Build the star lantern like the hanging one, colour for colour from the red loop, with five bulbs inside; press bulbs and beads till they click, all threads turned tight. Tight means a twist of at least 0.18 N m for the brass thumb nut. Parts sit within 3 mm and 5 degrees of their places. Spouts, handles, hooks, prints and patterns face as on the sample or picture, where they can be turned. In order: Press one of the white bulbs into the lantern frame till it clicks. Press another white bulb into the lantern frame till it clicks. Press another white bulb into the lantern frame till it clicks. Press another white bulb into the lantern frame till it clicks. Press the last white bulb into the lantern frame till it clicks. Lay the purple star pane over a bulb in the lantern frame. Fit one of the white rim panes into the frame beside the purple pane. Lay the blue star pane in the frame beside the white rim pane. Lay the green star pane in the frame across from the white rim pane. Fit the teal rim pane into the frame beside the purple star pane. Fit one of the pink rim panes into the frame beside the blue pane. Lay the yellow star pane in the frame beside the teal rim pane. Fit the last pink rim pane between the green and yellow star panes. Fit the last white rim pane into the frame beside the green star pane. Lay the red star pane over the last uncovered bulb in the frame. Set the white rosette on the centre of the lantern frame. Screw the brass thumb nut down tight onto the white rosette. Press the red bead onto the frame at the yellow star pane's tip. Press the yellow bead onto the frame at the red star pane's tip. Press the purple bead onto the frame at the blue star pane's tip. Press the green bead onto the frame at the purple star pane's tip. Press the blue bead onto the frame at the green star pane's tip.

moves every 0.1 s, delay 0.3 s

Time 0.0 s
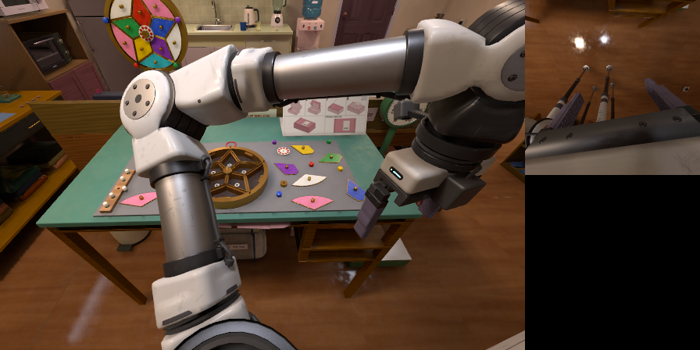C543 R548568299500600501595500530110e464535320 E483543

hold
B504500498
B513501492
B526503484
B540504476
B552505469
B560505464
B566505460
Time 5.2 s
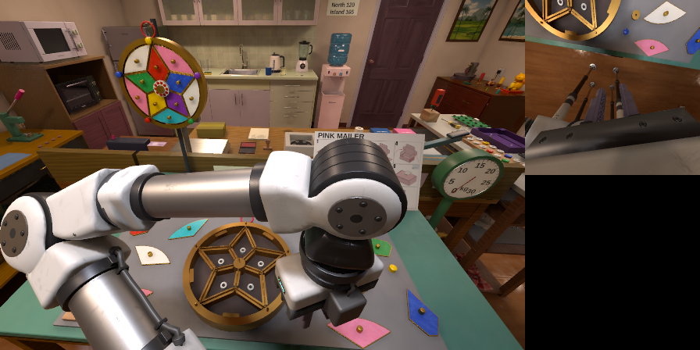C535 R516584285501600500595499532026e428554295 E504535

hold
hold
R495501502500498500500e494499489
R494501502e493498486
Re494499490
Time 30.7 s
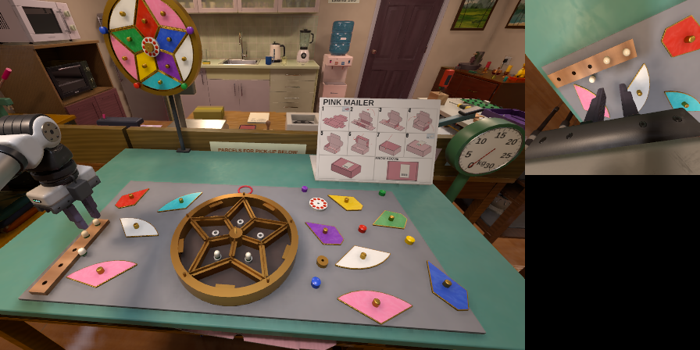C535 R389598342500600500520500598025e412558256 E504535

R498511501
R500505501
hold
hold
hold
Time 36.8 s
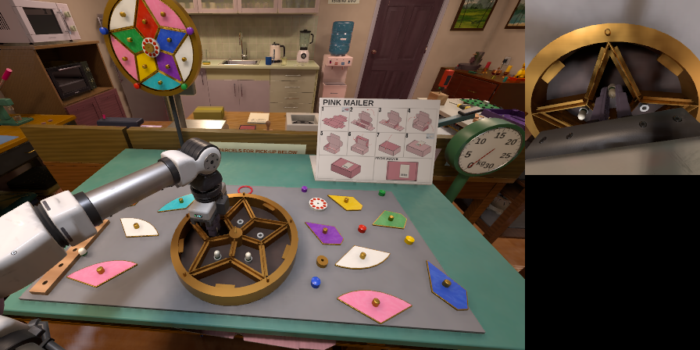C534 R465613348499600501521499598012e416556272 E504535

R499499500
R499498500
hold
hold
hold
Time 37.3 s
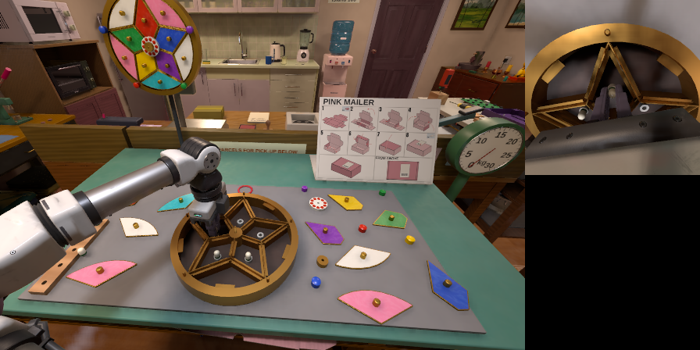C535 R465612347499600500521500598012e416556271 E504535

R500498500500500500510
R500498500500500500507
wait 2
R500497500
R500490500
R498478500
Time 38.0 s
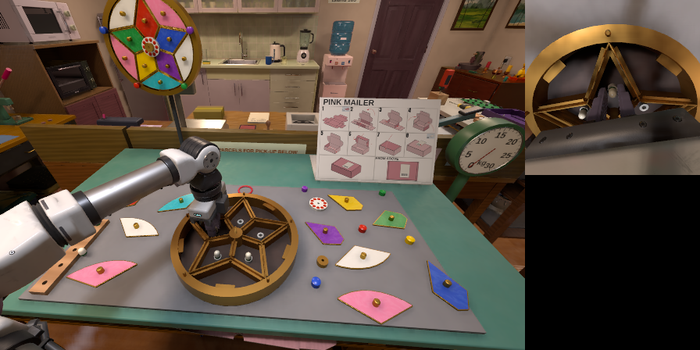C534 R465612347499600500521500598019e416556271 E504535

R495466500
R483464502
R466473503
R452487504500500500507
R446496505
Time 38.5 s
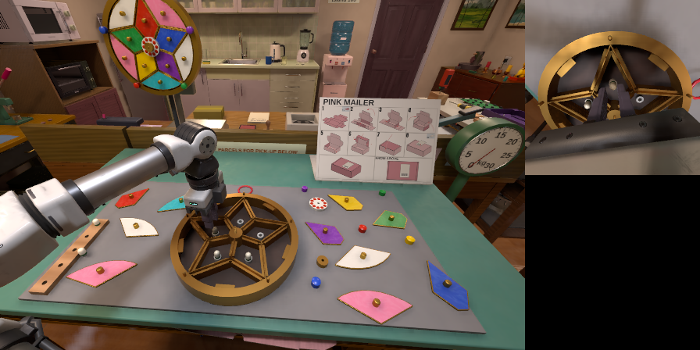C535 R464602347499600500521500598019e417552270 E504535

R444500506
R443500506
R443500505
R443501505500500501500
R443501505
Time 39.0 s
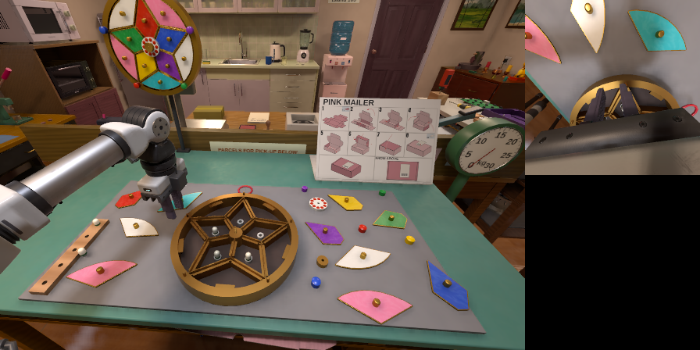C535 R439596349500600500521500598026e415553264 E504535

R443501506
R443501506
R443501506
R445503505
R447506505
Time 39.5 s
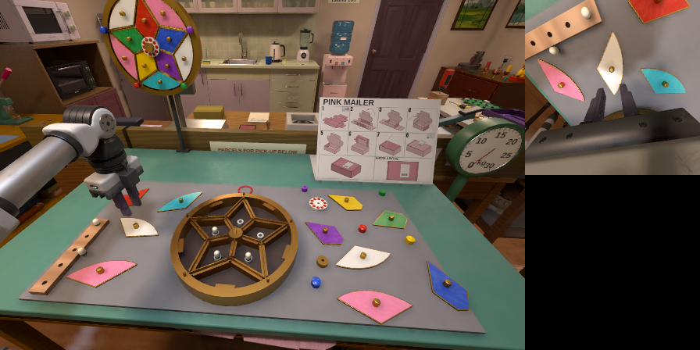C534 R411596352500600500521500598026e414556263 E504535

R455511505
R467517504
R480519503
R491516502
R498510501
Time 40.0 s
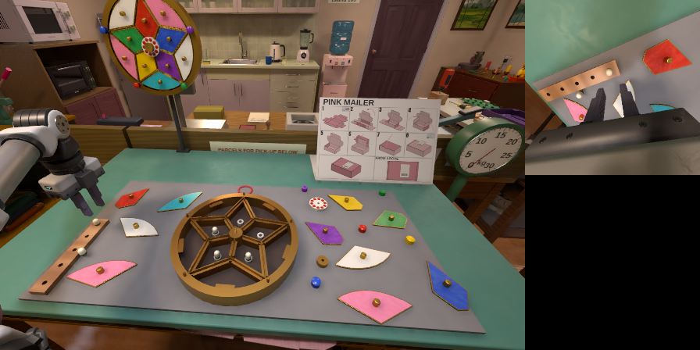C535 R387598354500600500521500598026e415559270 E504535

R501505500
hold
hold
hold
R501508500
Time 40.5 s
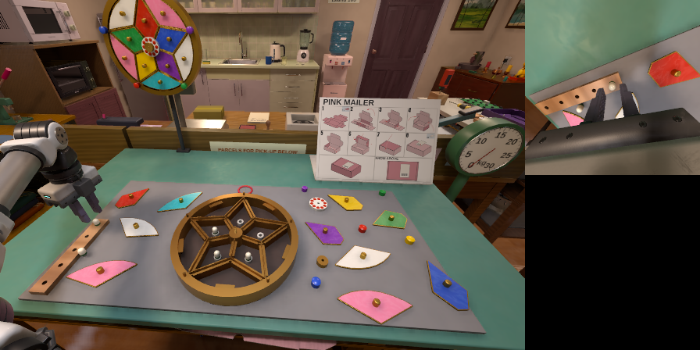C535 R381605355499600500521500598026e414563271 E504535

R501515499
R501518499
R501514500
R500508500
R500504500
hold
